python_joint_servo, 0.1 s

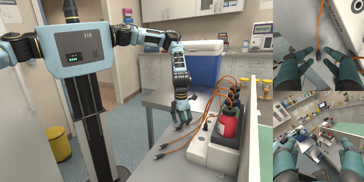R joints 72 48 -26 79 -52 91 -109, 508 -199 567, 7 96 -29, 89 -19 -41, 112, tips 19 -66 131, 19 66 131, -19 66 131, -19 -66 131. L joints 62 71 -95 106 70 -64 -149, 398 338 41, 1 2 -100, 98 -17 0, 25, tips 19 21 131, 19 -21 131, -19 -21 131, -19 21 131. Torso joints 877. Base. Camera 875 -164 491, -81 45 -37, 52 85 -10
right.servo_j([1.256, 0.838, -0.454, 1.374, -0.910, 1.585, -1.895])
right.gripper.move(0.112)
right.move_thumb(0.019, -0.066, 0.131)
right.move_index(0.019, 0.066, 0.131)
right.move_middle(-0.019, 0.066, 0.131)
right.move_ring(-0.019, -0.066, 0.131)
left.servo_j([1.080, 1.233, -1.651, 1.848, 1.216, -1.110, -2.605])
left.gripper.move(0.025)
left.move_thumb(0.019, 0.021, 0.131)
left.move_index(0.019, -0.021, 0.131)
left.move_middle(-0.019, -0.021, 0.131)
left.move_ring(-0.019, 0.021, 0.131)
torso.move(0.877)
base.move(0.000, 0.000, 0.000)

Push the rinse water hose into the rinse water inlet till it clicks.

left.servo_j([1.041, 1.201, -1.665, 1.802, 1.177, -1.064, -2.549])
left.gripper.move(0.026)
